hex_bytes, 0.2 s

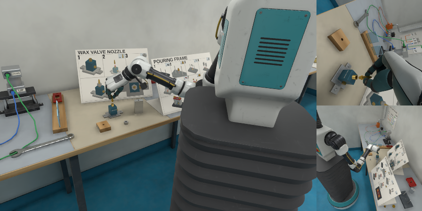R -206 456 924, -30 87 40, -84 -4 -55, 0, tips 15 36 124, 17 54 126, 6 45 63, -10 42 56, -22 42 51. Base. Camera 1382, 2 47 88, 100 -5 0

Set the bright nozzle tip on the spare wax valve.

80E7FE8197917F783FFFF800800800800800800800800800800800800800800800800800800
